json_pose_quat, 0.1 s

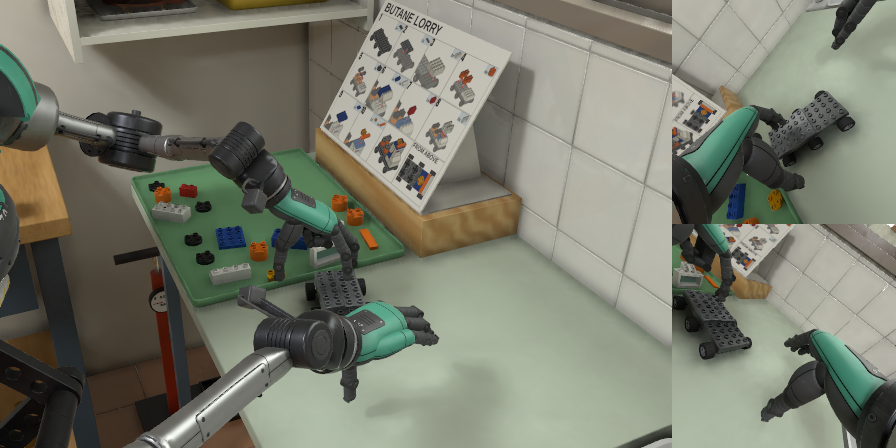R 567 -95 65, 26 29 -92, 77 52 38, 96, tips 15 -12 123, 21 106 124, 4 106 125, -13 107 122, -28 104 102. L 506 109 72, -1 1 -100, -100 2 1, 86, tips 15 2 124, 24 -98 125, 6 -100 125, -10 -40 66, -21 -40 60. Base. Camera 391 -802 674, 14 86 -49, 99 -16 1
{"right": {"position": [0.567, -0.095, 0.065], "rotation": [0.051, 0.453, 0.869, 0.191], "gripper": 0.096, "thumb": [0.015, -0.012, 0.123], "index": [0.021, 0.106, 0.124], "middle": [0.004, 0.106, 0.125], "ring": [-0.013, 0.107, 0.122], "little": [-0.028, 0.104, 0.102]}, "left": {"position": [0.506, 0.109, 0.072], "rotation": [0.002, 0.699, -0.715, -0.007], "gripper": 0.086, "thumb": [0.015, 0.002, 0.124], "index": [0.024, -0.098, 0.125], "middle": [0.006, -0.100, 0.125], "ring": [-0.010, -0.040, 0.066], "little": [-0.021, -0.040, 0.060]}, "base": [0.000, 0.000, 0.000]}

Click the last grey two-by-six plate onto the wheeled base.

{"left": {"position": [0.493, 0.107, 0.064], "rotation": [0.014, 0.699, -0.715, -0.018], "gripper": 0.084, "index": [0.024, -0.097, 0.125], "middle": [0.006, -0.098, 0.125], "ring": [-0.010, -0.040, 0.067], "little": [-0.021, -0.039, 0.060]}}
